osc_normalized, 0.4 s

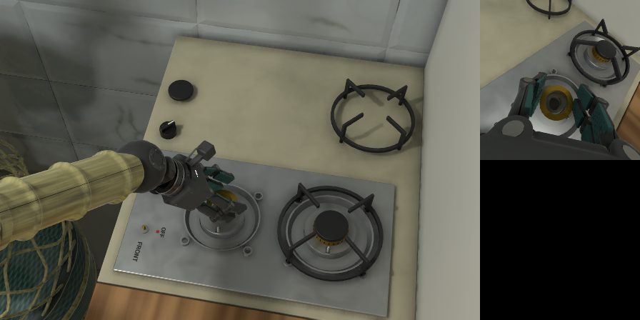R 742 -17 82, 52 35 -78, 55 -83 0, 58. Camera 923 -630 1156, -14 54 -83, 97 24 0

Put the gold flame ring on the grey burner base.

[-0.007, -0.005, -0.054, 0.000, 0.000, 0.000, 0.14]
